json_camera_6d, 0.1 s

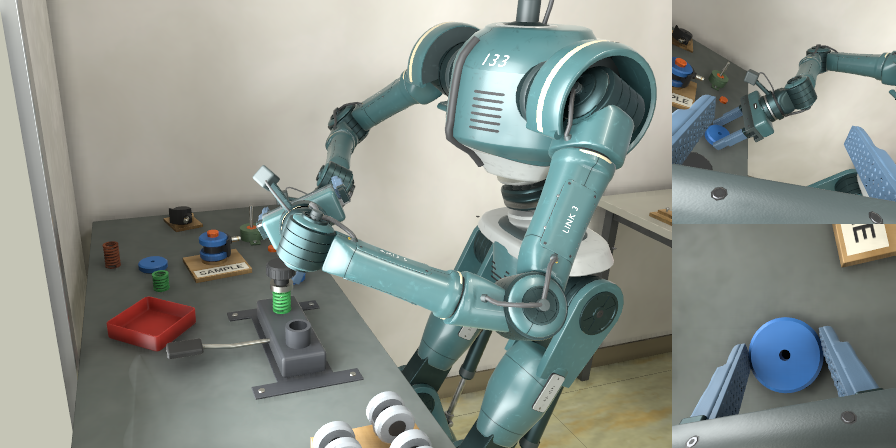R -94 96 1281, -44 89 11, -45 -33 83, 59. L -53 -39 986, -7 -30 95, 91 -41 -6, 110. Base. Camera 574, 1 -93 -36
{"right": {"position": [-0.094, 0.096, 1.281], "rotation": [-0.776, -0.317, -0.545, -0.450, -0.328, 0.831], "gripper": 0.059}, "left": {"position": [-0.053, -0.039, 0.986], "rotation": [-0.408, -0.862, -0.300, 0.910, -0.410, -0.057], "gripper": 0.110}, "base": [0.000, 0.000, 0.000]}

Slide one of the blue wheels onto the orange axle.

{"right": {"position": [-0.094, 0.091, 1.280], "rotation": [-0.778, -0.318, -0.542, -0.446, -0.328, 0.833], "gripper": 0.049}, "left": {"position": [-0.053, -0.039, 0.986], "rotation": [-0.408, -0.862, -0.300, 0.910, -0.411, -0.057], "gripper": 0.110}, "base": [0.000, 0.000, 0.000]}
